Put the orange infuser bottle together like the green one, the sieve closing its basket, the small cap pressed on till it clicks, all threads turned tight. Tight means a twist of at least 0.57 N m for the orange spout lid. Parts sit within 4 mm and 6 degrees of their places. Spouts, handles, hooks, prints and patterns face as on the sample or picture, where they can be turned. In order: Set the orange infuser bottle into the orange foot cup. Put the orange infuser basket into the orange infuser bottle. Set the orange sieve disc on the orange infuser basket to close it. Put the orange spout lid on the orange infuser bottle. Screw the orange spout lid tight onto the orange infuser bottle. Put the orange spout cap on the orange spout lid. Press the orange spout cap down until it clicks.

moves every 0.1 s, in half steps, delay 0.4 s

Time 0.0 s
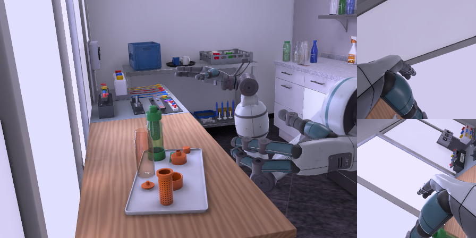C516 R506555599417486446447493584119t521486652i530630654m506630655e589679611 L539555411434486574575479562119t521513652i530370654m506370654e643662393

hold
R500496500e496498492 L500496500
R502486501e490490480 L502486501e503486499
R502474501e485480470 L502472501e503474497
R502464501e484468465 L502460501e505460498
R502454501e484458467 L502452501e504452499
R501444503e479448470 L502444501e503444499
R499440502e477444475 L502440501e499442496
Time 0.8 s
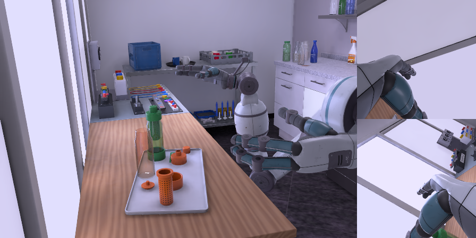C516 R506553599417485446446493584119t521486652i530630654m506630655e587677608 L539552411434486574575479562119t521513652i530370654m506370654e643659393

R500446500499500502500e482450477 L500446500499500502500e501446498
R500456500e492458480 L500456500e504456501
R500460500e494460481 L500460500e504458501
R500458500e493458483 L500458500e502456501
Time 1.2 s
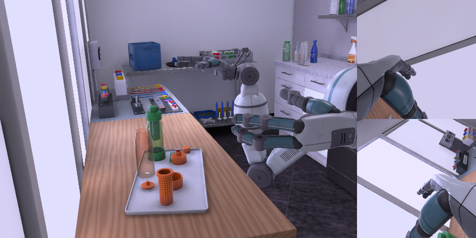C516 R506543599417485446446493584119t521486652i530630654m506630655e584670603 L540542411435486574575479562119t521513652i530370654m506370654e643651392

R502460501e494458481 L500460500e504456501
R502458501e494456481 L500458500e504456501
R500454500e492454480 L500454500e502452501
R500456500e494454481 L500456500e503454503
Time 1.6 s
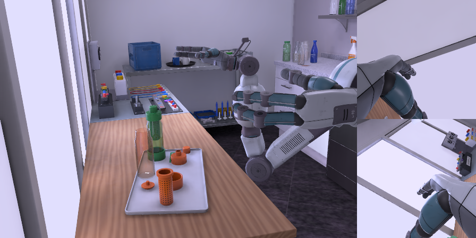C516 R506534599417485446446493584119t521486652i530630654m506630655e581660599 L540532412435485574576480562119t521513652i530370654m506370654e643641392

R500460500e496456480 L500458500e505456504
R500458500e494454479 L500456500e503454503
R500456500e495454477 L502456501e506454502
R499458502e498454476 L500458500e507454504
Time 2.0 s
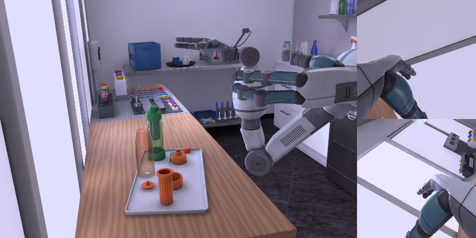C516 R507523599417484446446493584119t521486652i530630654m506630655e580649594 L540522412435485574576480562119t521513652i530370654m506370654e644630393

R499458502e500454475 L500458500e509452505
R500458500e501452471 L498460499e509452505
R499466497e508458465 L499468497e514458509
R499480497501500498500e515468463 L497482497501500498500e518468510
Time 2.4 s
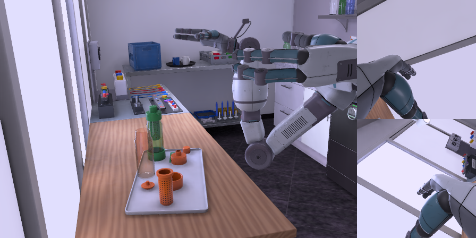C516 R507515599417485446446493584119t521486652i530630654m506630655e579640589 L540513412435485574576480562119t521513652i530370654m506370654e645621393

R496494499e511482468 L497496497e514484509
L496504499
R496504499
L499496502
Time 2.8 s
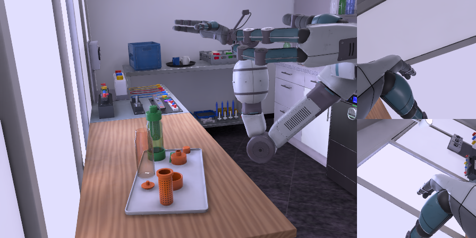C516 R506508599417485446446493584119t521486652i530630654m506630655e580632583 L540507411435485574576480562119t521513652i530370654m506370654e648612395

hold
hold
R500500500504498499500t500503501i500497501m500496500 L497504508498500499500t500497501i500503501m500504500
R494508498512494502500t500507501i500493501m500493500 L489514520t500496501i500505501m500505500
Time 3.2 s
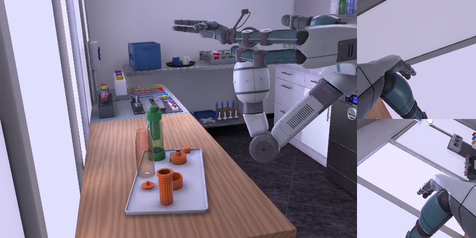C516 R506508599417485446446493584119t521486652i530630654m506630655e581631580 L539508411435486574575479562119t521513652i530370654m506370654e649612396

R488514498520488505500t500510501i500490501m500490500 L482526534496500499500t500496501m500505500
R486520497526484505500t500511500i500490500m500489500 L476532545494502498500t500496501i500505500m500505500
R485522495532482507500t500510500i500490500m500489500 L474536550492502497500t500495500i500504500m500505500
R485524493533482507500t500510500i500490500m500489500 L471542555492502497500t500494501m500501500
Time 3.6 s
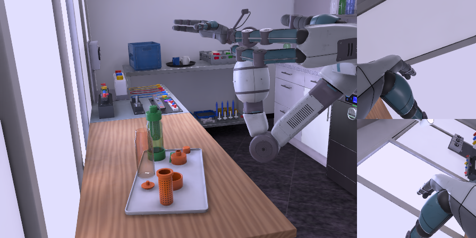C516 R506508599418487445445491583119t521488652i530628654m506628654e581631581 L539508412435486574575479562119t521512652i530372654m506372654e649612396

R484524492535480508500t500511500i500489500m500489500 L470546557492500497500t500484502i500508501m500504500
R482524492536480506500t500512500i500490500m500489500 L467546559492502497500t500499500i500501500m500501500
R481524494536480506500t500504500i500499500m500499500 L467546559492502499500t500495500i500504500m500503500
R484524492533478507500t500515499i500492499m500495499 L467546559492502499500t500507498i500496499m500499500
